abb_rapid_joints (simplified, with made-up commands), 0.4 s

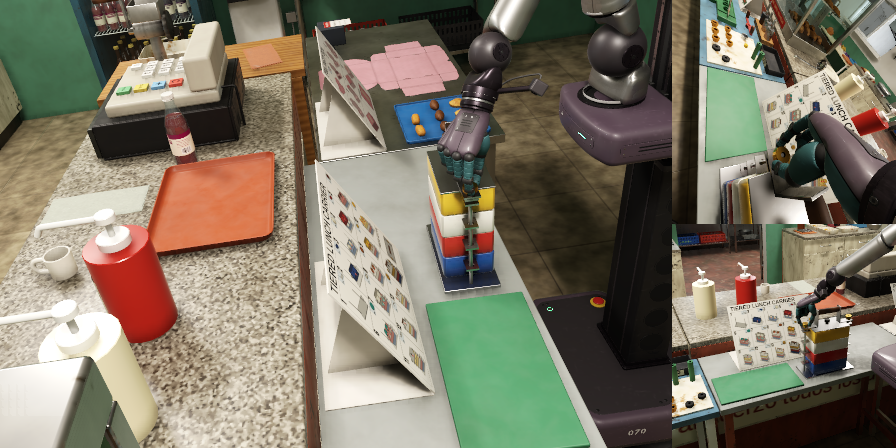R joints -10 19 23 113 19 15 -38, 445 284 249, 0 0 -100, 64 77 0, 9, tips 15 29 124, 21 61 125, 6 45 63, -10 43 55, -22 42 51. Torso joints 757. Base. Camera 688 1254 872, 1 -83 -56, -99 7 -13
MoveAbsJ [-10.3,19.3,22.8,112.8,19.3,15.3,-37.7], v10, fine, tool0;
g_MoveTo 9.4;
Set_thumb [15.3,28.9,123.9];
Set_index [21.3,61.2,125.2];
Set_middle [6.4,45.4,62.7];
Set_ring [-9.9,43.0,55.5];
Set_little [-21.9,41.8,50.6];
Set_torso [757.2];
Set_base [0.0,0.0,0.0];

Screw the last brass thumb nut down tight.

MoveAbsJ [-12.9,18.7,20.1,113.1,18.2,14.6,-34.3], v30, fine, tool0;
g_MoveTo 0.0;
Set_thumb [22.5,55.8,113.9];
Set_index [19.9,38.0,115.2];
Set_middle [6.5,45.5,62.6];
Set_ring [-10.0,43.4,55.1];
Set_little [-21.5,41.8,50.5];
